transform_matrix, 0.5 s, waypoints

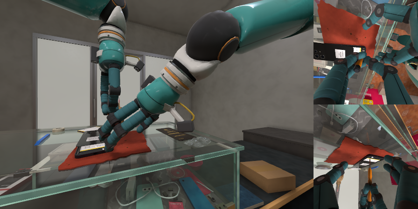R 439 -64 47, 56 46 -69, -64 77 0, 85, tips 0 -51 145, 12 51 147, -12 51 147. L 459 -29 103, -1 1 -100, -99 -17 1, 0, tips 0 4 144, 12 -6 147, -12 -5 146. Base. Head -22 0. Camera 191 -34 113, 92 -38 0, -38 -92 0
right matrix: -0.534 -0.638 0.556 0.439 -0.442 0.770 0.460 -0.064 -0.721 0.000 -0.693 0.047; gripper: 0.085; thumb: 0.000 -0.051 0.145; index: 0.012 0.051 0.147; middle: -0.012 0.051 0.147
left matrix: 0.170 -0.985 -0.008 0.459 -0.985 -0.170 0.011 -0.029 -0.013 0.006 -1.000 0.103; gripper: 0.000; thumb: 0.000 0.004 0.144; index: 0.012 -0.006 0.147; middle: -0.012 -0.005 0.146
base: 0.000 0.000 0.000
head: -0.391 0.001

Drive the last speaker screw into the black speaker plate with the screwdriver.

right matrix: -0.534 -0.638 0.556 0.439 -0.441 0.770 0.460 -0.064 -0.721 0.000 -0.693 0.047; thumb: 0.000 -0.052 0.146
left matrix: 0.939 -0.345 -0.004 0.467 -0.345 -0.939 0.012 -0.033 -0.008 -0.010 -1.000 0.104; thumb: 0.000 0.002 0.144; index: 0.012 -0.004 0.145
